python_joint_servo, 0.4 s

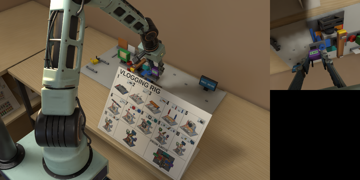R joints -37 34 -39 108 47 25 -32, 609 58 192, 42 1 -91, -1 100 1, 37. Torso joints 420. Base. Camera -197 -388 912, 60 41 -69, 61 -79 5
arm.servo_j([-0.654, 0.592, -0.685, 1.892, 0.814, 0.442, -0.554])
arm.gripper.move(0.037)
torso.move(0.420)
base.move(0.000, 0.000, 0.000)

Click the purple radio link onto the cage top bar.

arm.servo_j([-0.619, 0.621, -0.643, 1.884, 0.844, 0.416, -0.581])
arm.gripper.move(0.001)
